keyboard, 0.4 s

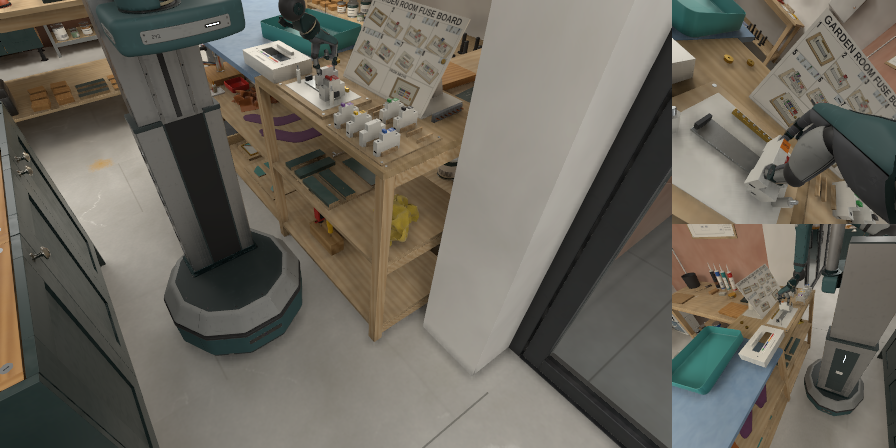R -48 521 1306, 0 100 0, 83 0 56, 25, tips 15 19 124, 15 73 125, 7 45 63. Base. Camera 1486, -2 68 73, 100 3 0

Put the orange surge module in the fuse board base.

> f24 x15
